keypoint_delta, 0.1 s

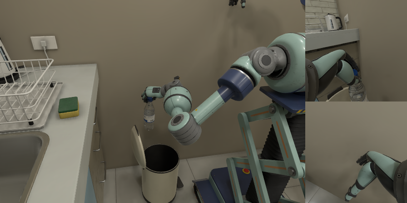R 435 101 1152, 0 100 0, -17 0 98, 96, tips 15 -12 123, 21 106 124, 4 106 125, -13 107 122. L -15 571 993, -22 83 51, 96 28 -4, 16, tips 15 -28 125, 21 -58 125, 4 -60 126, -13 -56 122. Camera 1318, 0 51 86, 100 -1 0

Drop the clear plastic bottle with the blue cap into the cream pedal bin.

R501500500499499499499499499 L515549490487497499516505498t500497499i500500500m500503498r501502499
